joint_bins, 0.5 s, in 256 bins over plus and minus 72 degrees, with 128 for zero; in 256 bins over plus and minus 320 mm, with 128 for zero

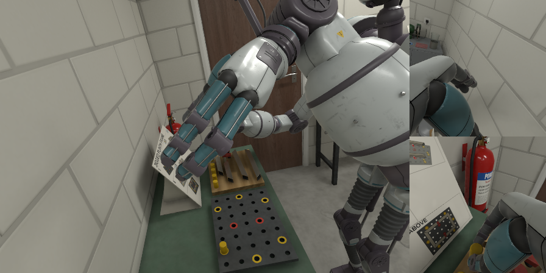R joints 29 28 -22 109 -7 -99 102, 694 -316 934, 40 11 -91, 26 -97 0, 7, tips 21 38 153, 24 76 155, 9 54 83. L joints 66 51 -14 114 16 -107 104, 708 501 1462, 81 -5 -58, -9 -99 -5, 119, tips 21 14 152, 30 -130 154, 6 -130 154. Torso joints 556. Base. Camera 676 799 1596, 3 -90 -44, -98 7 -19

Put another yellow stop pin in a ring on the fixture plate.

131 125 120 144 131 119 121 0 128 128 128 128 128 128 128 129 126 128 128 128 128 128 128 128 255 128 128 128 128 128 128 128 128 128 128 128 128 128
